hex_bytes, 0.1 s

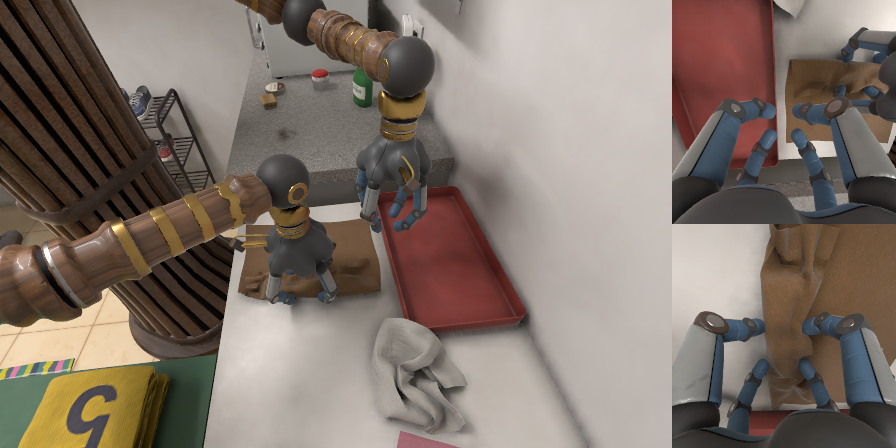R -94 578 362, 0 100 0, 66 0 75, 77, tips 0 -49 178, 48 0 178, 0 48 178, -48 0 178. L 80 466 442, -5 99 -14, -64 -14 -76, 40, tips 0 30 179, 30 0 179, 0 -30 178, -29 0 179. Base. Camera 1419, -4 74 68, 100 5 0

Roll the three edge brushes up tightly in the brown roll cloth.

7F47F77FF800800800C508008008007E88007F58007F47F580D8007F5800800800800800800CB0800800800800800800800800800800800800800800800
